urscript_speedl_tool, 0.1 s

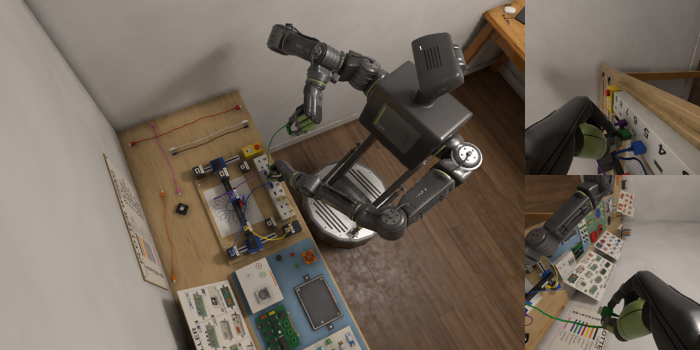R 118 951 546, -70 64 -32, 41 -1 -91, 4, tips 16 33 125, 16 61 125, 6 44 65, -10 43 58, -22 41 52. L 71 1340 547, -71 70 -6, 9 1 -100, 0, tips 15 -40 125, 16 -52 126, 7 -44 68, -10 -42 60, -21 -40 55. Base. Camera 1424, 3 92 38, 100 -3 0

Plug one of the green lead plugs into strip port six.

speedl(in_tool([0.000, 0.000, 0.000, 0.00, 0.00, 0.00]), a=5) # right
rq_move(255) # right
set_thumb([0.000, 0.000, 0.000]) # right
set_index([0.000, 0.000, 0.000]) # right
set_middle([0.000, 0.000, 0.000]) # right
set_ring([0.000, 0.000, 0.000]) # right
set_little([0.000, 0.000, 0.000]) # right
speedl(in_tool([0.011, 0.003, 0.007, 0.00, 0.00, 0.00]), a=5) # left
rq_move(255) # left
set_thumb([0.000, 0.000, 0.000]) # left
set_index([0.000, 0.000, 0.000]) # left
set_middle([0.000, 0.000, 0.000]) # left
set_ring([0.000, 0.000, 0.000]) # left
set_little([0.000, 0.000, 0.000]) # left
set_base([0.000, 0.000, 0.00])
